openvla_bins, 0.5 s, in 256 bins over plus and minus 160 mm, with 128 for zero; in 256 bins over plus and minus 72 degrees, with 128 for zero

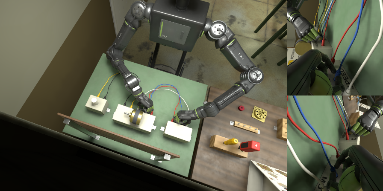R 7 109 1052, -16 86 49, 97 22 -7, 4, tips 21 33 107, 19 58 108, 7 45 63, -10 43 56, -22 42 51. L 213 179 1027, -32 81 50, 88 44 -16, 3, tips 24 -33 107, 18 -58 108, 7 -45 63, -10 -43 56, -22 -41 51. Base. Camera 1057, 2 -37 -93

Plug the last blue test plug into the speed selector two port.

129 78 100 129 130 131 69 124 119 127 127 139 128 129 127 136 128 126 134 129 126 132 141 82 99 129 127 124 68 123 138 128 127 116 127 128 129 135 128 130 132 129 129 133 128 128 128
